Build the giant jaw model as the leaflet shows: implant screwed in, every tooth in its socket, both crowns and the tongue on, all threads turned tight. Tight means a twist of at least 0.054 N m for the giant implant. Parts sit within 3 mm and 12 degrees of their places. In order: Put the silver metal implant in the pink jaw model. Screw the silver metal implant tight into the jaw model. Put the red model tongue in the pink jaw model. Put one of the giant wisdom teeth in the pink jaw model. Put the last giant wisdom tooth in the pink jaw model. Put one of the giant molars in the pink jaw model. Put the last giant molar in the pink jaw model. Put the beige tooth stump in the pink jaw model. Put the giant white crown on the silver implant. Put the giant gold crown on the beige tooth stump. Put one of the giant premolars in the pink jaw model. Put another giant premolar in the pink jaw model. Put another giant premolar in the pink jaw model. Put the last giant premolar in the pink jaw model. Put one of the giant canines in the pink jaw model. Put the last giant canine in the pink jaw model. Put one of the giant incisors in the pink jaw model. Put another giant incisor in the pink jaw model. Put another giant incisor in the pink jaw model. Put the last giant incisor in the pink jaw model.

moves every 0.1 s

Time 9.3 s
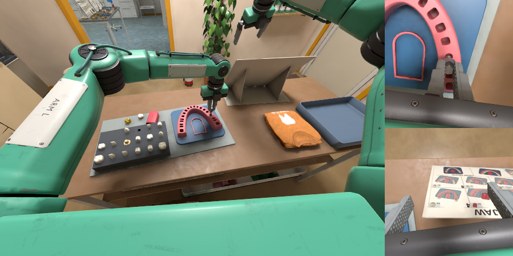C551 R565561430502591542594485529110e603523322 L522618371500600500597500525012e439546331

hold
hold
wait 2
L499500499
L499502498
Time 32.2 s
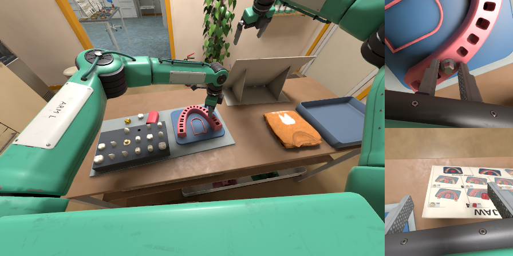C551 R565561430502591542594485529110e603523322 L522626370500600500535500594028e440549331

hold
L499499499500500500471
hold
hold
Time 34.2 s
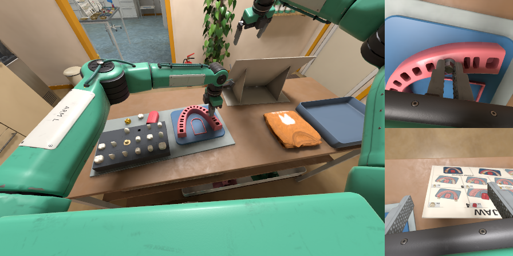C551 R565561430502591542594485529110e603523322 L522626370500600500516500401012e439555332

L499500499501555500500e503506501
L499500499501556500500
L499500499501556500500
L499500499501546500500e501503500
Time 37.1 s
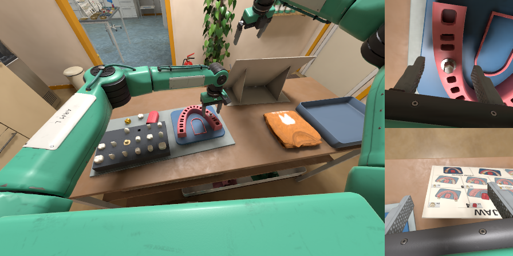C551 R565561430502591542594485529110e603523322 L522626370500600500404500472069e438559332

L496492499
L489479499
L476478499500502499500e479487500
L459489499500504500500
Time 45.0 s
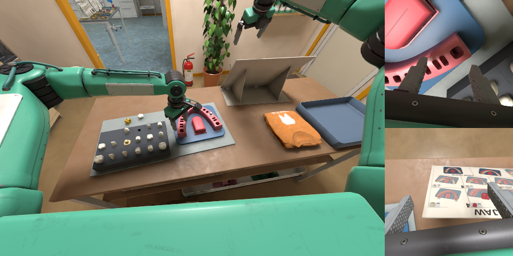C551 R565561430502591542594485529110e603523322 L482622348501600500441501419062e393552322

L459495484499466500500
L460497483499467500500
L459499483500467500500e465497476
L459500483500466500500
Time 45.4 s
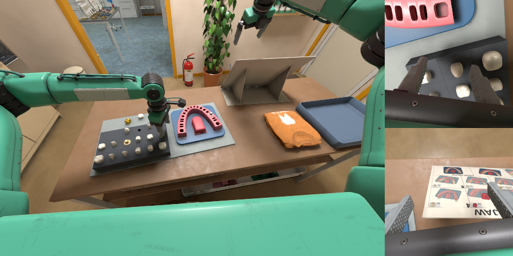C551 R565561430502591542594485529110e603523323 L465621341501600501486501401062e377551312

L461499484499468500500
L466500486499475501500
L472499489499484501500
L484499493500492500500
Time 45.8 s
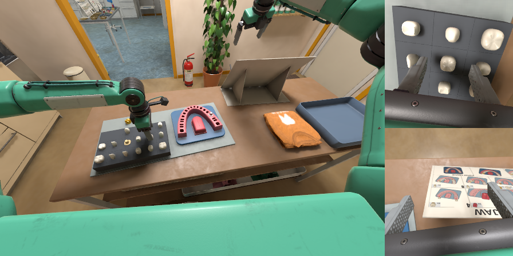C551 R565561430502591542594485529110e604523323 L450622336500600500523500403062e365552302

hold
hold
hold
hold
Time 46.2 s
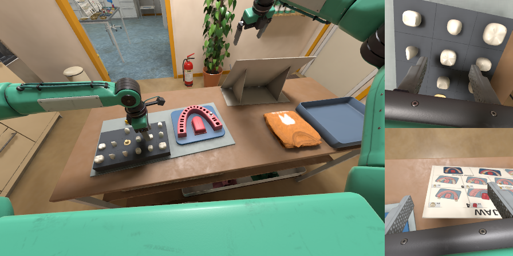C551 R565561430502591542594485529110e603523323 L449622335500600500525500403062e364552300

hold
hold
L501500500
hold
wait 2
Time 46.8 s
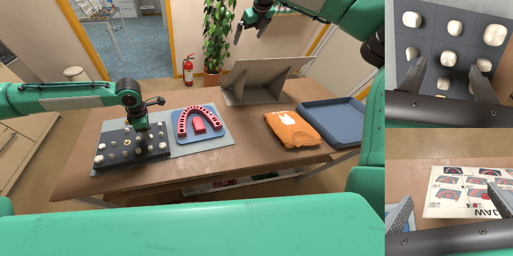C551 R565561430502591542594485529110e603523323 L449622335500600500525500403062e364552301

L500510499500500500478
L500520499e502508503
L500523499e503508504
L500517500
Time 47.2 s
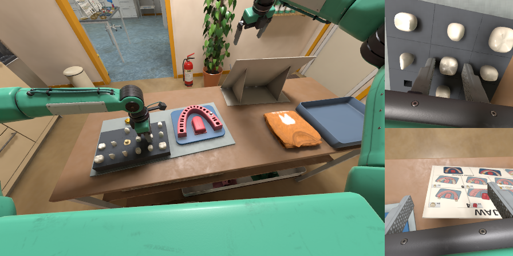C551 R565561430502591542594485529110e603524323 L449629335501600500525500403040e365554301

L501509499
L500503499
hold
hold
L500499499500500500460
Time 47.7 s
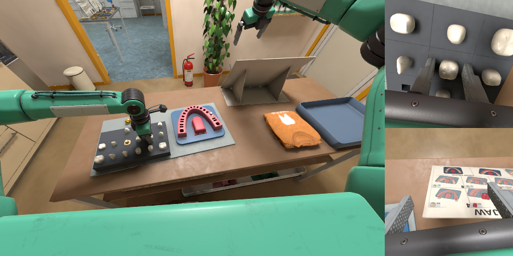C551 R565561430502591542594485529110e604523323 L449631336500600500525500403040e365556302

hold
hold
hold
L500491499
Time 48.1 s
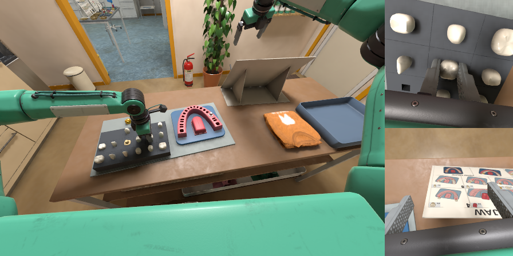C551 R565561430502591542594485529110e604523323 L449631335500600500525500403025e365556302

L500476499
L507465501500505500500
L521463504500515500500
L535473507500522501500
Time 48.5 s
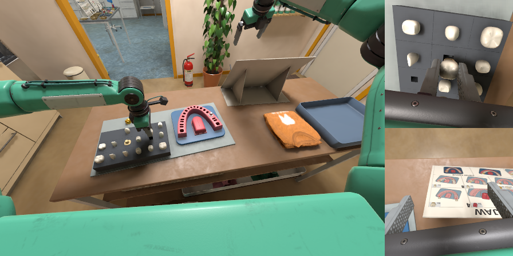C551 R565561430502591542594485529110e604523323 L453619337501600500516500401025e367551304

L546488510500525501500e541492533
L552498512500527500500e545496534
L553502512500527499500
L553503512501527499500
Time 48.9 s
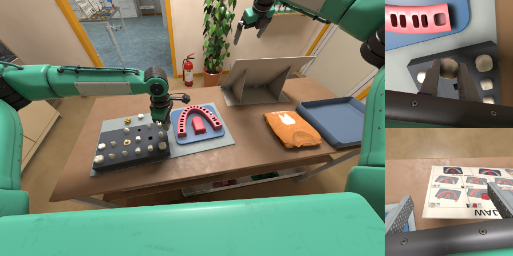C551 R565561430502591542594485529110e603523322 L473616342500600499478499402025e385548317

L552503512501526500500
L553503512501526500500e551505523
L553503512501527499500e550504519
L552503513501527499500e550507516
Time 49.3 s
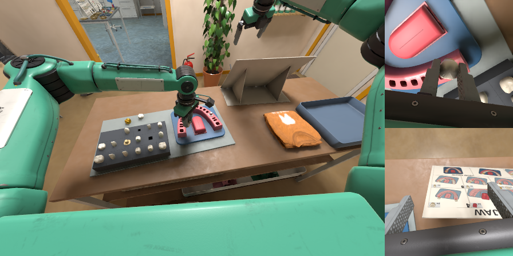C551 R565561430502591542594485529110e603523322 L496618347500600499442499418025e406550327

L552503513501526500500e551507513
L552504512501526500500e554509511
L552504512501527499500e552508507
L547503511501524499500
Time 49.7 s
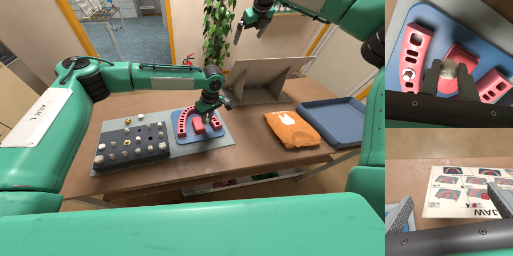C551 R565561430502591542594485529110e603523322 L518620353500600499416499446025e428553331

L538502510501518499500
L525500507501511499500
L510500502
L501500500
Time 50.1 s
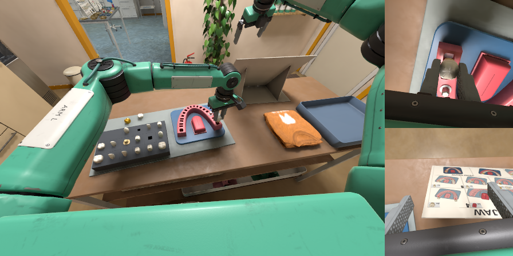C551 R565560430502591542595485529110e603523322 L529620356500600500407500463025e440554332

hold
L499499499500500500500
L499502499
L500507499
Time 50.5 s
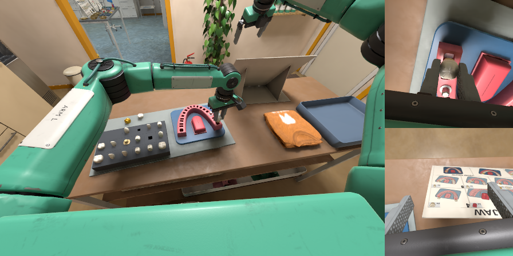C551 R565560430502591542594485529110e603523322 L530620356500600500407500463025e440554332

L500511499
L500511499
L499510499
L499508499
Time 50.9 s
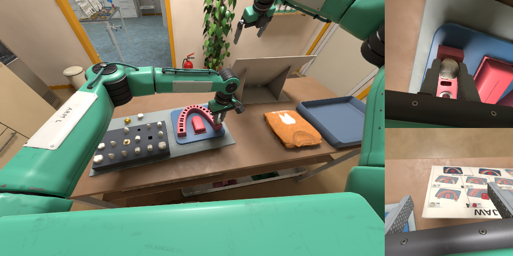C551 R565560430502591542594485529110e603523322 L530625356500600500407500463025e440557332

L499506499
hold
hold
L499500499500500500516
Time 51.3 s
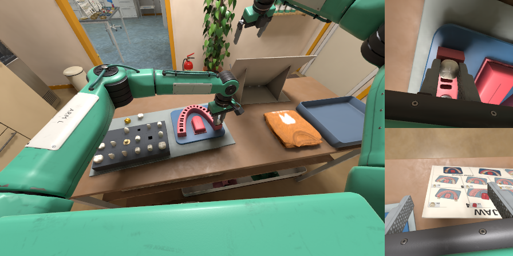C551 R565560430502591542594485529110e603523323 L530627356500600500407500463025e440558332

hold
hold
hold
L499496499
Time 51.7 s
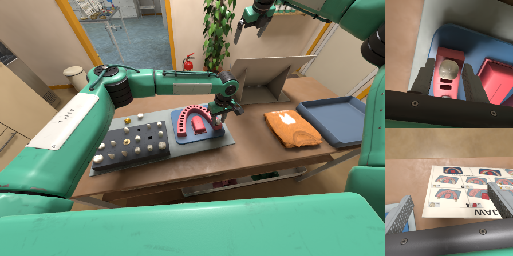C551 R565560430502591542594485529110e603523322 L530627356500600500407500463041e440558332

L496484498e498489500
L490472497500498500500
L473475493500492500500
L457486489500486500500
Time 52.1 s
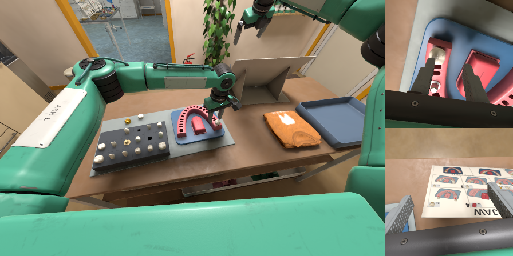C551 R565561430502591542594485529110e603523323 L522619354500600500410500456041e435554332

L447495487500484500500
L446499486500483500500e448496493
L446501485500482500500e449495490
L446501485499482500500e448497487
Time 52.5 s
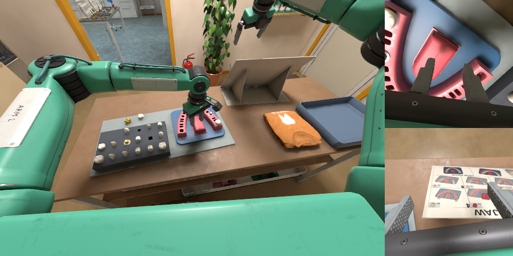C551 R565561430502591542594485529110e603523322 L500619348501600501424501435041e413551329

L446502485499483500500e448500484
L445502485499483500500e449502481
L445502485499483500500e451500478
L446502486500483500500
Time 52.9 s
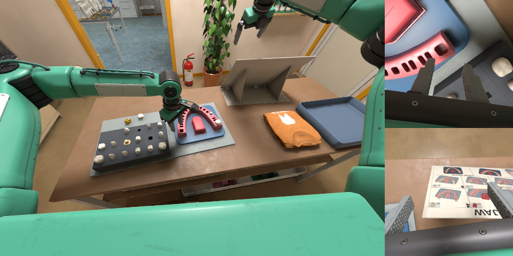C551 R565561430502591542594485529110e603523322 L478620342501600500442501418041e391551321

L447502486500483501500
L446502486499482501500
L446501486499482500500
L446501486500483500500e456503462
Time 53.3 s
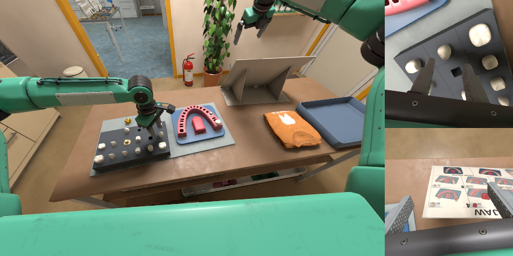C551 R565561430502591542594485529110e603523323 L455621337501600500465501406041e371552307

L446502486500483500500e460502460
L447502486500483500500e462502457
L447502486499483500500e465504455
L447501486499483501500e468506454
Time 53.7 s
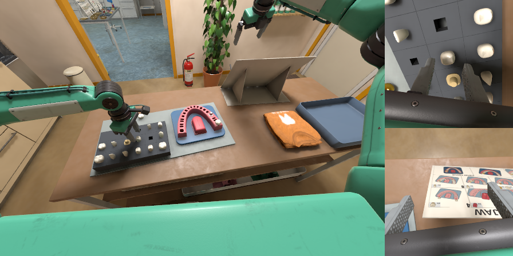C551 R565561430502591542594485529110e603523323 L433622331501600500490500401041e354553289

L447501486500483501500e470506451
L447501485500483500500e474505449
L447502485500483500500
L449501486500484501500
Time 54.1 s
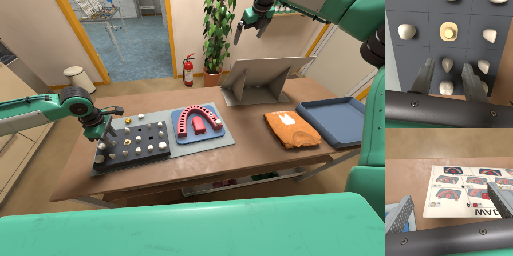C551 R565561430502591542594485529110e604523323 L411623325501600501515501401041e343555266

L456501488499487501500
L466501491499491500500
L481500495
hold
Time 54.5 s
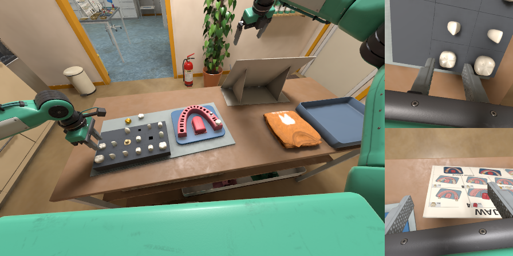C551 R565561430502591542594485529110e604523323 L399623322501600500525500403041e339558252

L501499500500500501500
hold
L501499499
hold
hold
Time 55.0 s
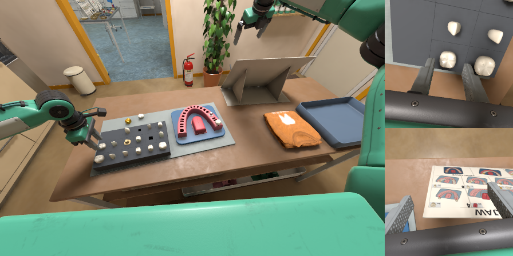C551 R565561430502591542594485529110e604523323 L399623322500600500525500403041e339558252

L501498499
hold
hold
hold
L501508500
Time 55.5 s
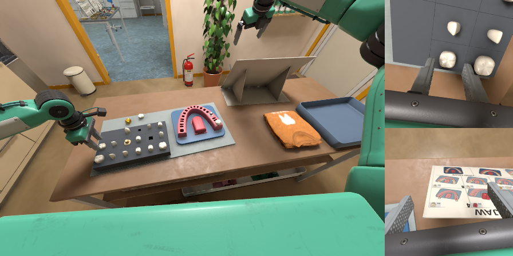C551 R565561430502591542594485529110e603523323 L399623322500600500525500403041e339558252

L501517500
L501519500
L501514499
L501507499
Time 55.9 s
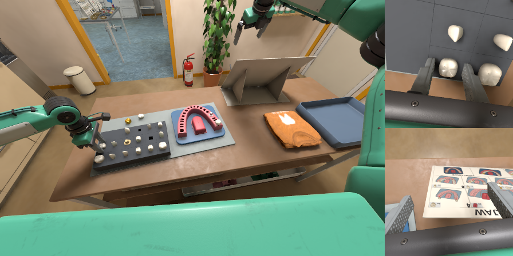C551 R565561430502591542594485529110e604523323 L399630322500600500525499403041e339559254

hold
hold
L501499499501500500460
hold
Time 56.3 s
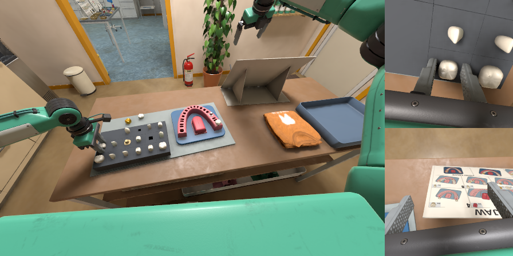C551 R565561430502591542594485529110e603523323 L399631323500600500525500403026e339559254

hold
hold
L500496499
L500483499
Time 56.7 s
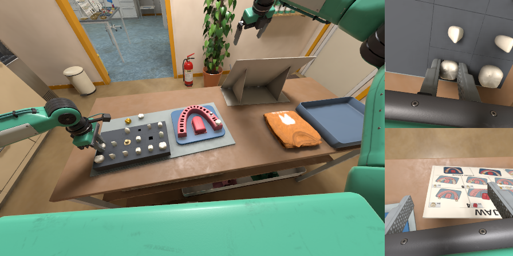C551 R565561430502591542594485529110e604523323 L399630322500600500525500403025e339559253

L502469499500499500500
L510464501500493500500e503489509
L519467503499486500500
L530479507499483500500
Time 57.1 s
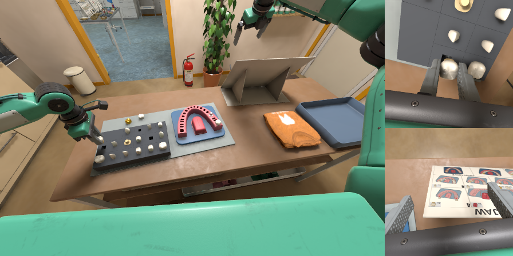C551 R565561430502591542594485529110e604523323 L404616324500600500538500408025e339556256

L538492509500482500500
L541499510500481500500
L542499509500481499500e518490542
L541499509500481499500e519492541
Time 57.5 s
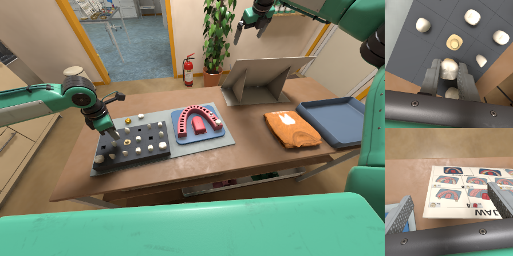C551 R565561430502591542594485529110e603523323 L421615328500600500562500421025e345552272

L541498509500481500500e522494542
L542499509500481500500e523494541
L541500509500481499500
L541499509500481499500
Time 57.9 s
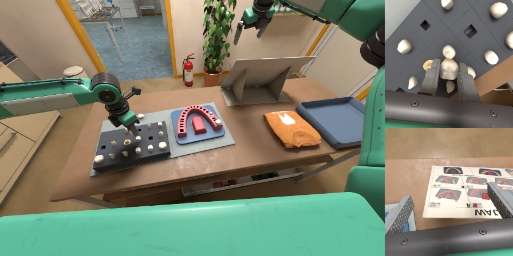C551 R565561430502591542594485529110e603523323 L438616332500600500581500441025e355550289

L541499509500481500500
L541499509500481500500
L540500509500481499500e532495532
L540500509500481499500
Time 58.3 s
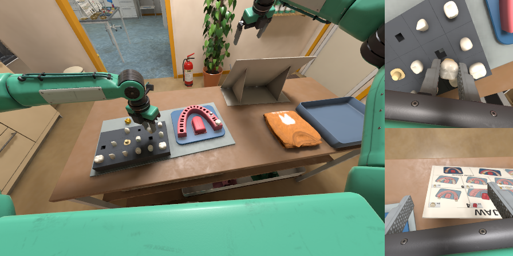C551 R565561430502591542594485529110e603523323 L455616337500600500594500466025e367548303

L540499509501481500500
L541501509501481500500
L541503510500481499500
L540506509500481499500
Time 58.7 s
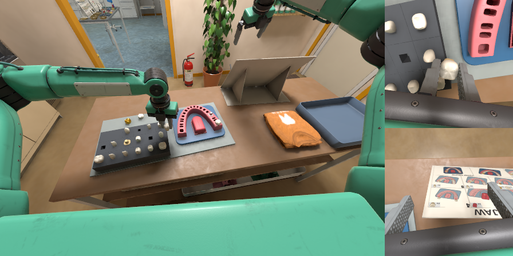C551 R565561430502591542594485529110e603523323 L472617341500600500600500493025e382548315

L538508509500482500500e535502521
L533508507501485500500
L526507506501489499500
L514504503
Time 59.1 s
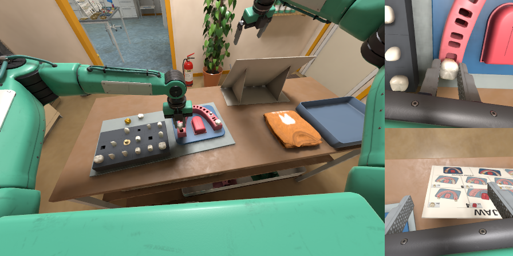C551 R565561430502591542594485529110e603523322 L485620344500600500599500513025e395549322

L504501500500498500500
hold
L499499499500500500500
L499500499
L499504500
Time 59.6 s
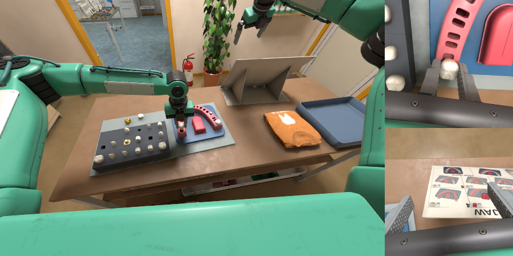C551 R565561430502591542594485529110e603523323 L486620345500600500599500513025e396549323

L498509500
L498512500
L499511500
L500509500
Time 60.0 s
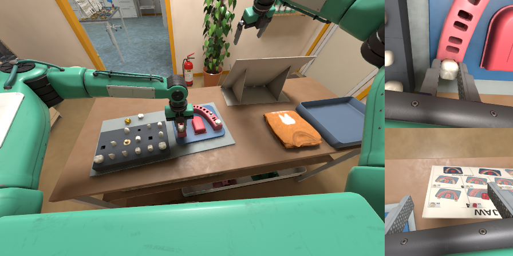C551 R565561430502591542594485529110e603523323 L485625345500600500599500513025e397552323

L500507499
L499504499
hold
hold
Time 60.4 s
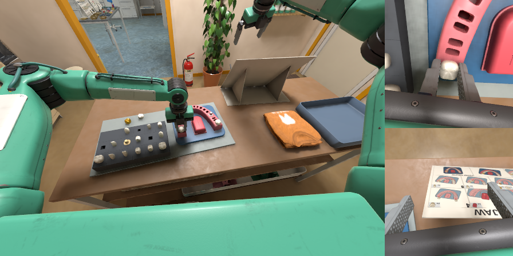C551 R565561430502591542594485529110e603523323 L485627345500600500599500513025e397553324

hold
hold
L499500499
hold
hold
L499500499500500500520
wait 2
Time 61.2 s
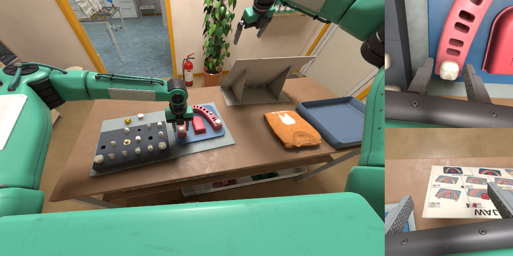C551 R565561430502591542594485529110e603523323 L485627345500600500599500513045e396553323

hold
L498491498
L496478496500501500500
L492474492500510500500e492486495
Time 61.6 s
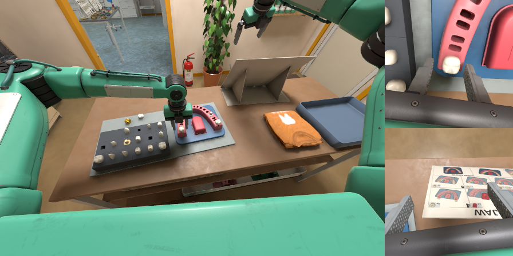C551 R565561430502591542594485529110e603523322 L484622344500600500599500512045e395551323

L489482486500523500500e487489493
L486492483500533500500
L485499483500536500500
L484501483500536500500
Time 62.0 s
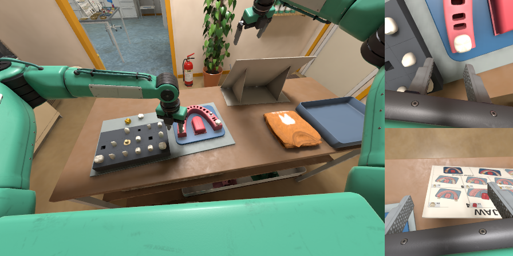C551 R565561430502591542594485529110e603523323 L478619338500600500594500465045e389549320

L484502483500536500500e483502491
L484502483500536500500e485501491
L485502483501536501500e487502492
L485503482501536501500e485502491
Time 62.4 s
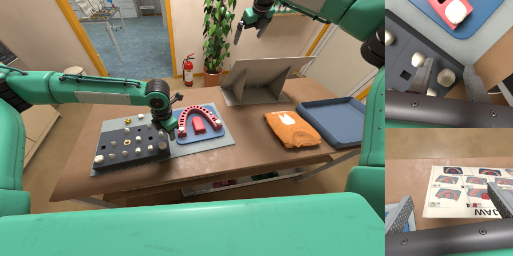C551 R565561430502591542594485529110e603523323 L472621331500600501563500423045e382550316

L485504482500536500500
L485505484500532500500
L486506485500523501500
L490506488500513501500
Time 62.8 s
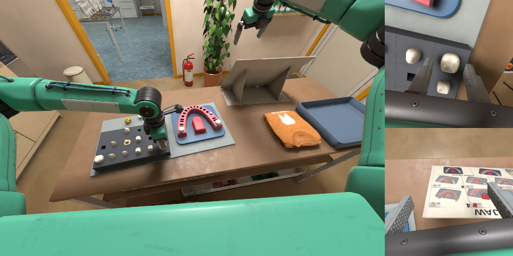C551 R565561430502591542594485529110e603523323 L466623324500600500528500404045e376551311

hold
L499500498500501500500
hold
hold
L500507500500500500500
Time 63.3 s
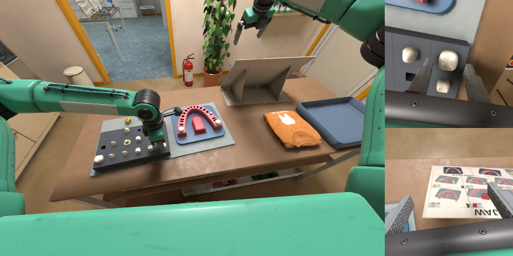C551 R565561430502591542594485529110e603523323 L465623324500600500526500403045e375552311

L500515500
L500517500
L499513499
L500507499
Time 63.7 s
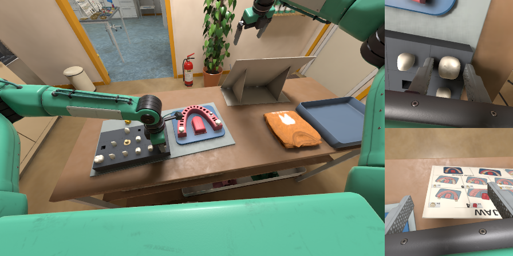C551 R565561430502591542594485529110e603523323 L465630324500600500525500403045e375555311

L500502499
hold
hold
L500499499500500500460
L500499499500500500460
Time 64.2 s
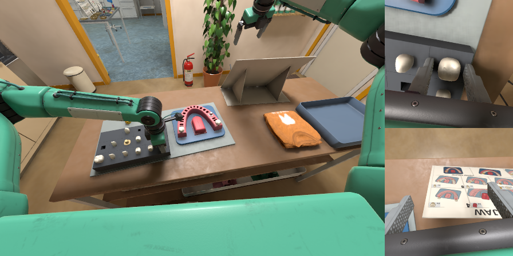C551 R565561430502591542594485529110e603523323 L465630324500600500525500403035e376556311

L500499499500500500465
hold
L500491499
L499475499e497485497
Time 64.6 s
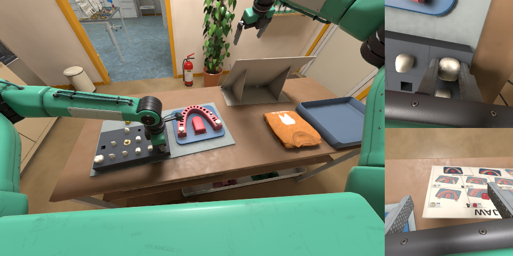C551 R565561430502591542594485529110e603523323 L466629324500600500525500403029e376555311

L505463502500506500500e502477500
L515458508500515500500
L528468516500523500500
L539484525500527500500
